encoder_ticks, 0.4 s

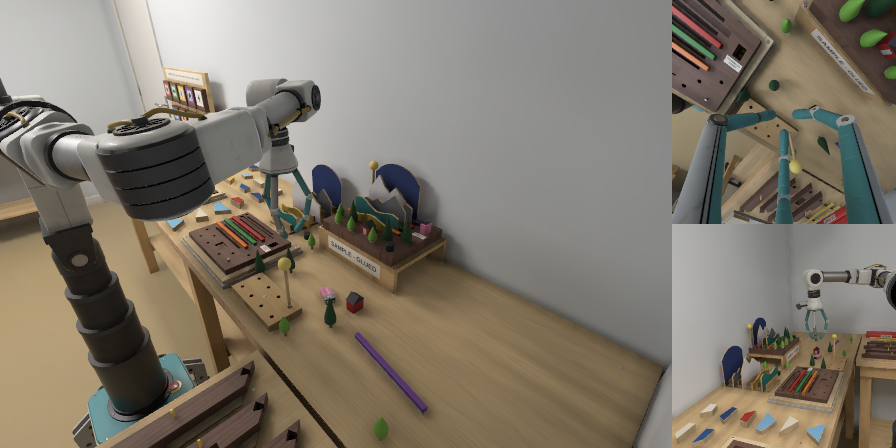R joints 118 80 -111 113 -88 96 -66, 398 -384 153, -1 -8 -100, 15 -99 8, 29, tips 0 -21 200, 19 10 199, -18 11 199. Torso joints 385. Base. Camera 31 -996 554, 56 67 -48, 76 -65 -2
3394,2958,782,3339,1051,3141,1295,29,0,-21,200,19,10,199,-18,11,199,385,0,0,2048

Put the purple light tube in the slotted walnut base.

3383,3100,826,3205,997,3179,1501,29,0,-21,199,18,11,199,-18,11,199,385,0,0,2048
